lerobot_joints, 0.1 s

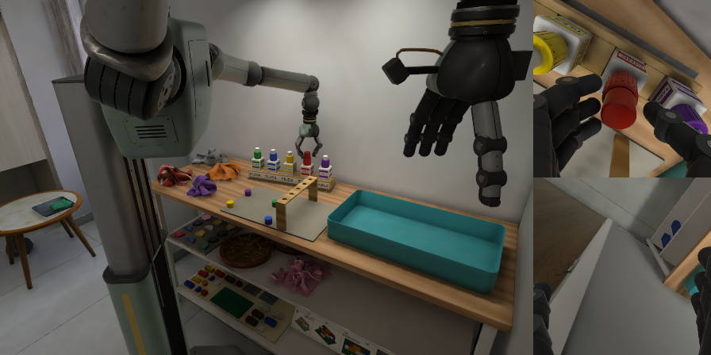R joints -26 141 25 99 -69 42 40, 516 -383 511, 0 0 -100, 0 100 0, 126, tips 0 -75 145, 23 74 147, 0 74 147, -23 74 147. L joints 55 67 -64 53 -79 -7 -109, 458 639 161, -4 0 -100, 100 -3 -4, 38, tips 0 29 144, 23 -26 147, 0 -27 146, -23 -26 147. Torso joints 925. Base. Camera 289 -753 670, -2 91 -41, 100 0 -5
{"right_j1.pos": -26.3, "right_j2.pos": 141.2, "right_j3.pos": 24.8, "right_j4.pos": 98.5, "right_j5.pos": -68.9, "right_j6.pos": 41.8, "right_j7.pos": 40.1, "right_grip.pos": 100, "right_thumb_x.pos": 0.0, "right_thumb_y.pos": -75.3, "right_thumb_z.pos": 145.1, "right_index_x.pos": 23.0, "right_index_y.pos": 73.6, "right_index_z.pos": 146.7, "right_middle_x.pos": 0.0, "right_middle_y.pos": 73.6, "right_middle_z.pos": 146.7, "right_ring_x.pos": -23.0, "right_ring_y.pos": 73.6, "right_ring_z.pos": 146.7, "left_j1.pos": 55.1, "left_j2.pos": 66.8, "left_j3.pos": -63.6, "left_j4.pos": 53.3, "left_j5.pos": -79.5, "left_j6.pos": -7.2, "left_j7.pos": -109.0, "left_grip.pos": 30, "left_thumb_x.pos": 0.0, "left_thumb_y.pos": 28.6, "left_thumb_z.pos": 144.4, "left_index_x.pos": 23.0, "left_index_y.pos": -26.4, "left_index_z.pos": 146.5, "left_middle_x.pos": 0.0, "left_middle_y.pos": -27.2, "left_middle_z.pos": 146.4, "left_ring_x.pos": -23.0, "left_ring_y.pos": -26.2, "left_ring_z.pos": 146.7, "t1.pos": 925.5, "forward.pos": 0.0, "left.pos": 0.0, "turn_left.pos": 0.0}

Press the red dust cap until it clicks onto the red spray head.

{"right_j1.pos": -26.2, "right_j2.pos": 141.1, "right_j3.pos": 24.8, "right_j4.pos": 98.6, "right_j5.pos": -68.9, "right_j6.pos": 41.7, "right_j7.pos": 40.1, "right_grip.pos": 100, "right_thumb_x.pos": 0.0, "right_thumb_y.pos": -75.3, "right_thumb_z.pos": 145.1, "right_index_x.pos": 23.0, "right_index_y.pos": 73.6, "right_index_z.pos": 146.8, "right_middle_x.pos": 0.0, "right_middle_y.pos": 73.6, "right_middle_z.pos": 146.8, "right_ring_x.pos": -23.0, "right_ring_y.pos": 73.6, "right_ring_z.pos": 146.8, "left_j1.pos": 54.6, "left_j2.pos": 69.0, "left_j3.pos": -62.6, "left_j4.pos": 56.8, "left_j5.pos": -79.6, "left_j6.pos": -7.0, "left_j7.pos": -107.5, "left_grip.pos": 30, "left_thumb_x.pos": 0.0, "left_thumb_y.pos": 28.8, "left_thumb_z.pos": 144.4, "left_index_x.pos": 23.0, "left_index_y.pos": -26.2, "left_index_z.pos": 146.4, "left_middle_x.pos": 0.0, "left_middle_y.pos": -27.2, "left_middle_z.pos": 146.3, "left_ring_x.pos": -23.0, "left_ring_y.pos": -27.0, "left_ring_z.pos": 146.6, "t1.pos": 925.5, "forward.pos": 0.0, "left.pos": 0.0, "turn_left.pos": 0.0}
